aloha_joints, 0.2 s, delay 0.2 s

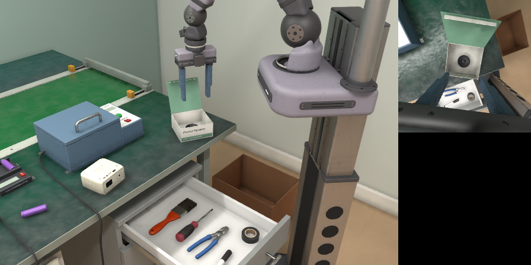R joints 33 26 128 -1 26 43, 336 -181 923, 0 -1 -100, -96 -27 0, 76. Torso joints 885. Camera 405 1030 1512, -6 -85 -52, -100 7 0
[0.570, 0.455, 2.226, -0.023, 0.452, 0.751, 0.59, 0.885]

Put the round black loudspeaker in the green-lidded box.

[0.553, 0.313, 2.276, -0.013, 0.547, 0.760, 0.78, 0.885]
